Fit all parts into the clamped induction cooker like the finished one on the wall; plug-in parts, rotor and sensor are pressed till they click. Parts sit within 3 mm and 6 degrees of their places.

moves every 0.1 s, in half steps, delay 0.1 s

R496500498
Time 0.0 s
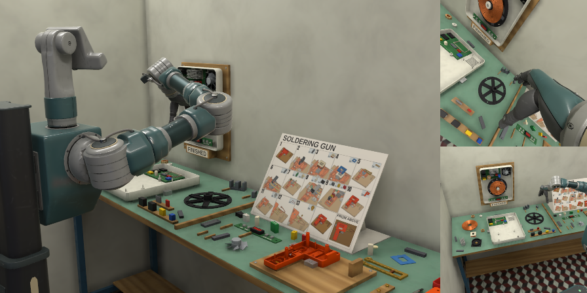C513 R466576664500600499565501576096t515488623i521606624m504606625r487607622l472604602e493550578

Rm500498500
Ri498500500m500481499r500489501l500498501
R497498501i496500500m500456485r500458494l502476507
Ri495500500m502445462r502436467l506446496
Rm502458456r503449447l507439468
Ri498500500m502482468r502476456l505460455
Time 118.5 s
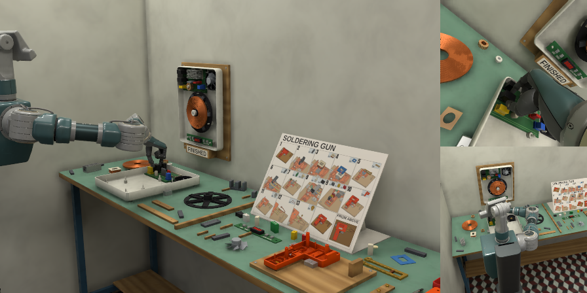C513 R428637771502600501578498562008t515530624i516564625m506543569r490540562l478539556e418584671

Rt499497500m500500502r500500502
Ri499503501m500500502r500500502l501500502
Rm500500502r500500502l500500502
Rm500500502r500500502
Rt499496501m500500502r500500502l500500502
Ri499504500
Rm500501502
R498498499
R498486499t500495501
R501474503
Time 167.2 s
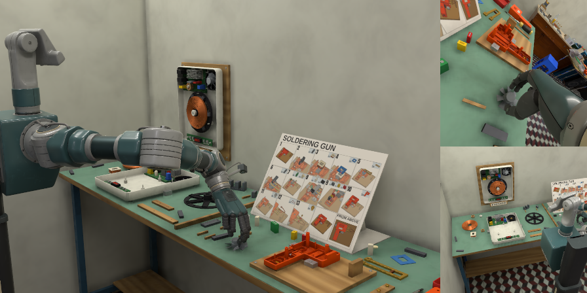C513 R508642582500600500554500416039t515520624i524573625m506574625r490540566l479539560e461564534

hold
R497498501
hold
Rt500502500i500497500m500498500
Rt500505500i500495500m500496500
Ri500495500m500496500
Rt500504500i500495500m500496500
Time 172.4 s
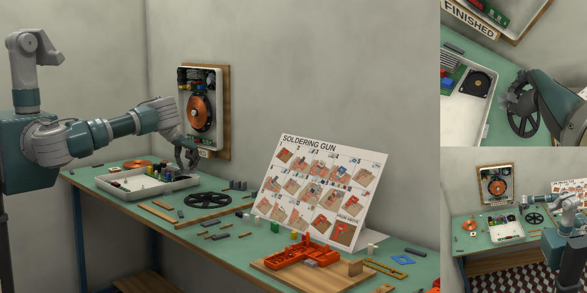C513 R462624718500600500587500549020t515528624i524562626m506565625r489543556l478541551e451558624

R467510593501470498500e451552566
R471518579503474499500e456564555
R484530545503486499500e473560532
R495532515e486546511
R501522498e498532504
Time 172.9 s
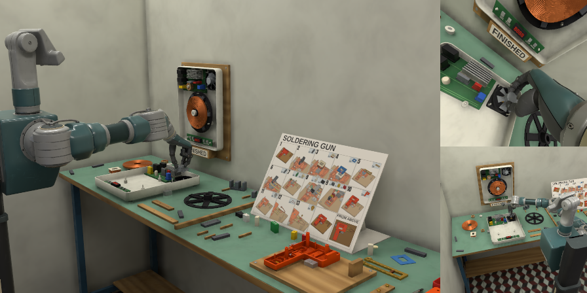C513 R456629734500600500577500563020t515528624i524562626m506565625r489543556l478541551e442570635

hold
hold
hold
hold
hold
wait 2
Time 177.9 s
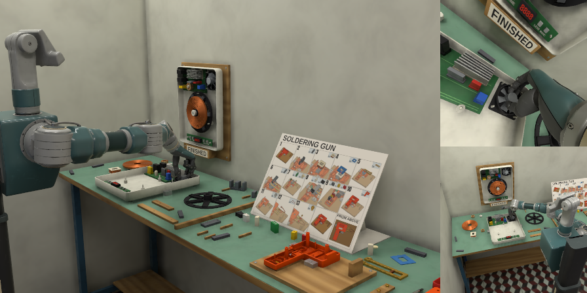C513 R459639735498600499581502559019t516528624i523560625m506563624r490543556l478541551e438579637

Rt500499500i500501500m500501500
Rt500499500i500501500m500501500
Rt500499500i499502500m500502500
Rt499498500i499502500m500502500
Rt499494499i500507500m500507500r500499502l500499501
Rt499494500i500510500m500507501r500497503l501497503
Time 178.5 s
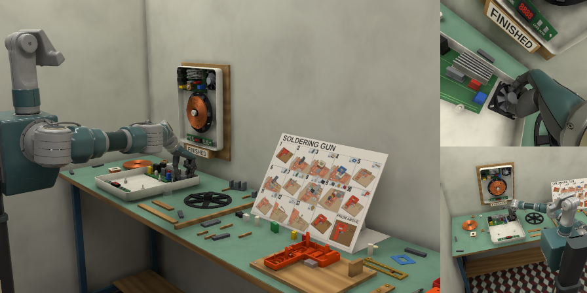C513 R460639734498600498581502559027t516524624i523565625m506567624r490543556l478541551e439579637

R498500499t499497500i501510500m500505501r500498506l501498505
Ri501504500m500501501r500499504l501499503
Rt500502500i501500500l500500502
Ri500498500r500500502l500500502
hold
Rr500500502l501500502
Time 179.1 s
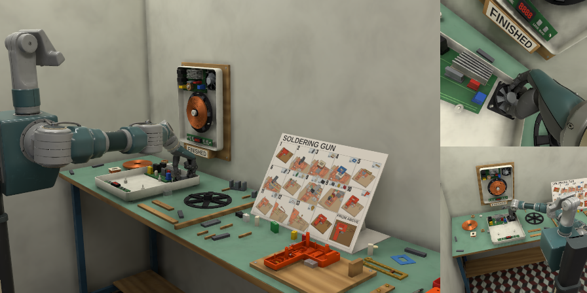C513 R460639734498600498581502559035t515522624i524572625m506572625r490541563l478539557e438579637

R498498499r500500502l501500502
Rr500500502
Rr500500502
Rl500500501
hold
R497492497t500496500i500504500m500504500
R497474497i500505500m500505500
R502454490500502500500t500496500
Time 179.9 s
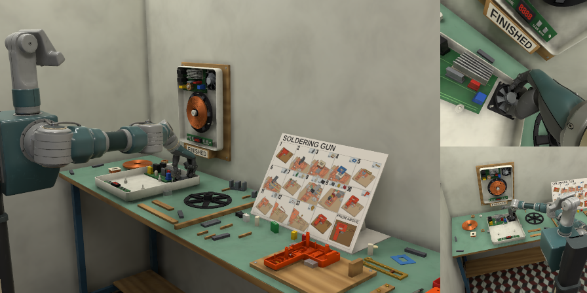C513 R460637734498600498581502559040t515519624i524575625m506575625r490541566l479539559e439578637

R513444466500504500500
R526448437501508498500
R538468416501510498500
R542486407500512500500
R543496403500512500500
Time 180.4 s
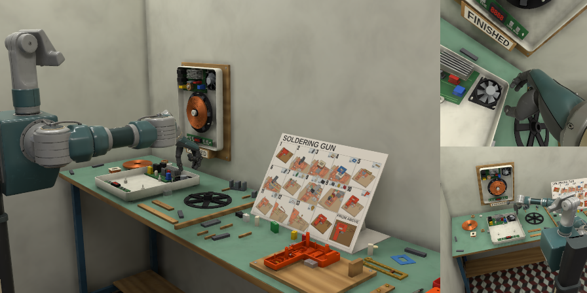C513 R467627719499600499585501553044t515517624i524577625m506577625r490541566l479539559e453571622

R543498403500512500500
R543500405500512500500e547504416
R543502405500512500500
R543504405500512500500
R540510411500510500500
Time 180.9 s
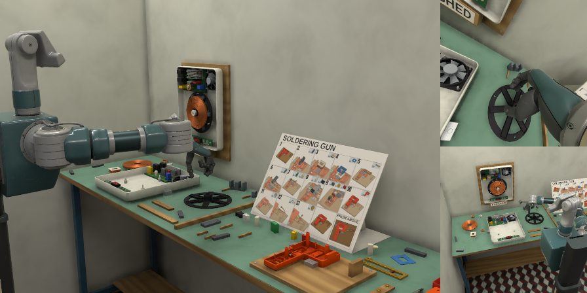C513 R480627693500600500590500543044t515517624i524577625m506577625r490541566l479539559e465570599

R530528428500508500500
R519540452498506499500
R508540477498504499500
R501530494
R497516501
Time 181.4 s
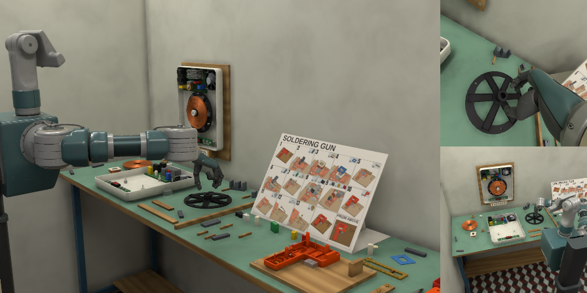C513 R485636682500600500592500539044t515517624i524577625m506577625r490541566l479539559e468574590

R497504501
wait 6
R497498503
hold
hold
hold
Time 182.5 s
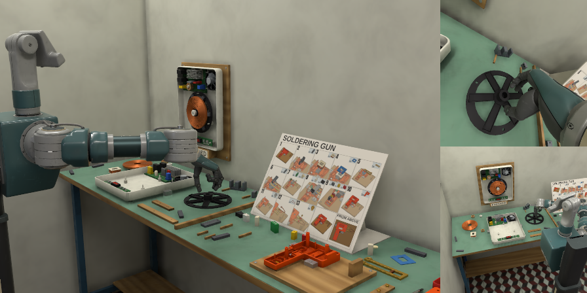C513 R485636683500600500592500539044t515517624i524577625m506577625r490541566l479539559e468574590

R498510510
R499520517
R497528516
R499528508
R497524503
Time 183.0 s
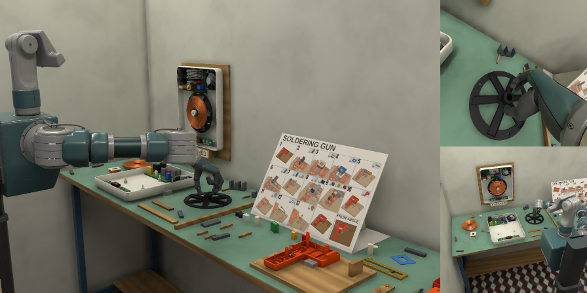C513 R485642685500600500592500539044t515517624i524577625m506577625r490541566l479539559e467577593

R497516501
hold
hold
hold
Rt500506500i500496500m500495500
hold
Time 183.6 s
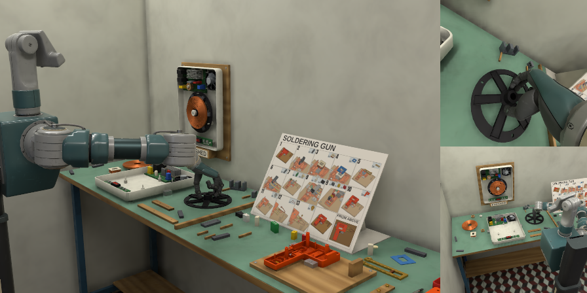C513 R485644686500600500592500539042t515518624i524576625m506576625r490541566l479539559e467578594

Rt500506500i500496500m500495500
Rt500504500i500496500m500495500
R498500499t500504500i500496500m500495500
Rt500504500i500496500m500495500
Rt500504500i500496500m500495500
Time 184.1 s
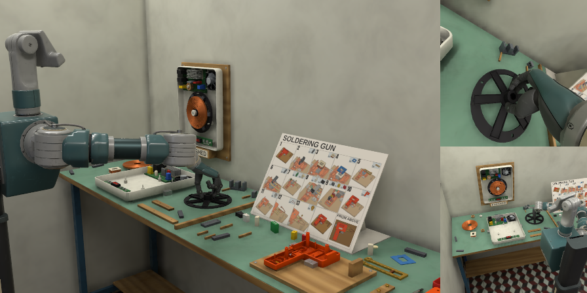C513 R485644685500600500592500539028t515525625i524569625m506568626r490541566l479539559e467578593

Rt500499500i500496500m500500499
Ri500496500m500501499
Rt500509498i500498499m500495498
Rt501518496i499496499m500491498r500500497l501501498
Rt501515497i499497499m500493499
Rt501515496i499495499m500493498r500500497l501501497
Rt501515496i499494498m500492497r500500497l501500497
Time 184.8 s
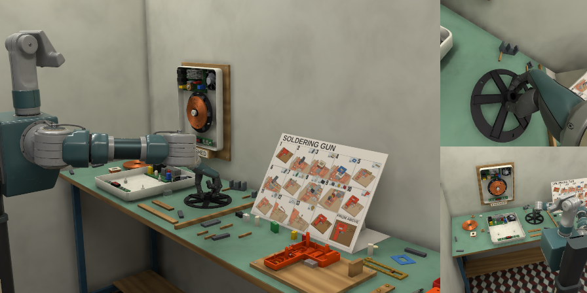C513 R485644685500600500592500539025t515527624i524567625m506567626r490541563l479540557e467578593

Rm500491497
Rr500500497l500500498
Rr500500497l500500498
hold
R497492501r500501497l500501498
R497476501
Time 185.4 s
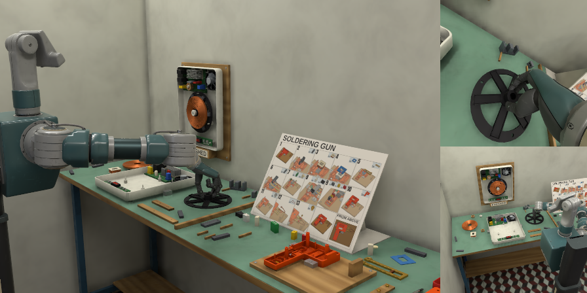C513 R485644685500600500592500539025t515527624i524567625m506567625r490541558l479540553e467578593

R495448502
R491418505500498500500r500501499l500501499
R470412517500490500500t501516496
R442430537500480500500t501518494i499493498m499490496r499501499l500501499
R416460555500474500500t502520494i499491498m499489496r499501499
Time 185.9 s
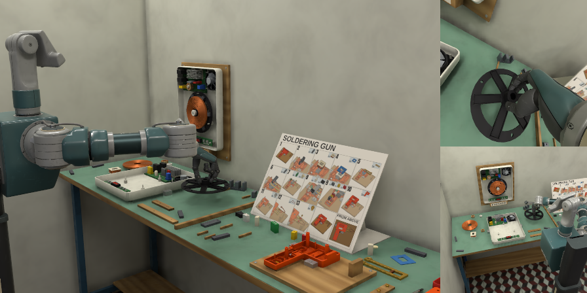C513 R479627689500600500589500545025t515527624i524567625m506567625r490542556l478541551e467570595

R409482562500470500500t502521493m499488495
R405494565501468498500
R404498562501468498500
R404500562500468500500
R404500562500468500500
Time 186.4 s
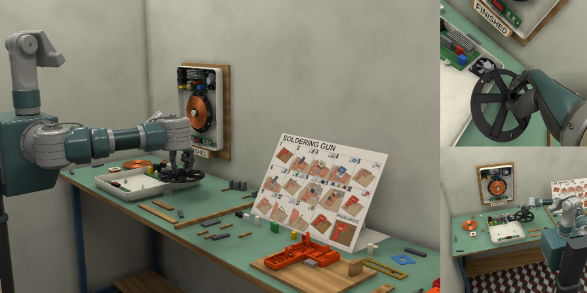C513 R455625705500600500573500568024t516528624i524567625m505567625r490543556l478542551e462569608

R404498562500468500500
R404498562500468500500
R406498563500468500500
R404500562502468501500t500520494
R408506559502470501500
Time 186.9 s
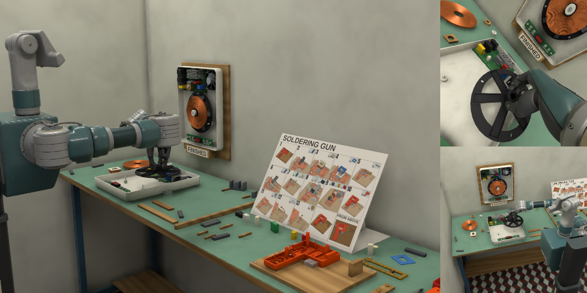C513 R430625722500600500550500587024t516528624i524567625m505567625r490543556l478542551e452570624

R419516554500472500500
R442524537500480500500
R470532517e481534518
R492526503502498501500e497536503
R501514498e502522496
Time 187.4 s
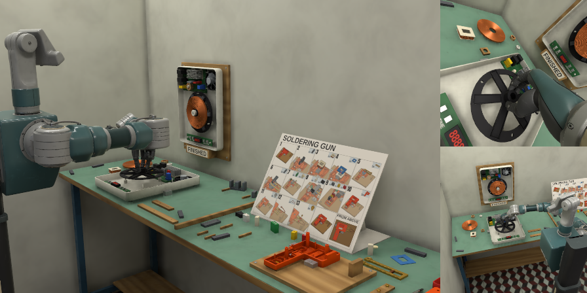C513 R418631730500600500537500593024t515528624i524567625m505567625r490543556l478542551e445575632

hold
hold
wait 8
R499498497
hold
hold
